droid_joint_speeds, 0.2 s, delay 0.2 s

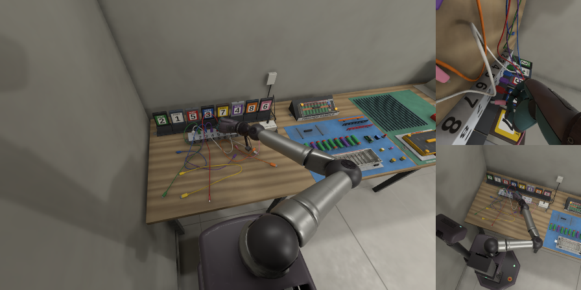R joints 66 98 77 96 -53 11 -124, 676 -20 79, 91 1 -41, -1 100 0, 0, tips 16 46 105, 19 55 107, 7 46 62, -10 43 56, -22 42 50. Torso joints 683. Base. Camera 16 137 761, 60 -12 -79, -19 -98 0

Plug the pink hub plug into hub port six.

[0.09, 0.04, 0.03, 0.03, 0.00, 0.07, -0.05, 1.00, 0.000, 0.000, 0.000, 0.000, 0.000, 0.000, 0.000, 0.000, 0.000, 0.000, 0.000, 0.000, 0.000, 0.000, 0.000, 0.000, 0.000, 0.000, 0.00]
